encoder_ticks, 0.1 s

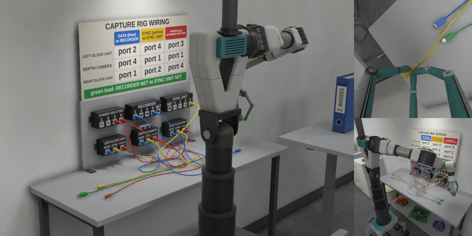R joints 71 85 -99 97 68 -68 -7, 415 -681 133, -1 -27 -96, 88 45 -13, 4, tips 0 -13 198, 3 5 196, -6 4 197. Torso joints 487. Base. Camera -1193 1428 843, 68 -69 -26, -71 -70 1
2852,3012,921,3154,2818,1280,1972,4,0,-13,198,3,5,196,-6,4,197,487,0,0,2048

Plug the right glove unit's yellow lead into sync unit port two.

2858,3032,933,3238,2786,1270,1906,13,0,5,192,-14,-7,187,14,-10,187,487,0,0,2048
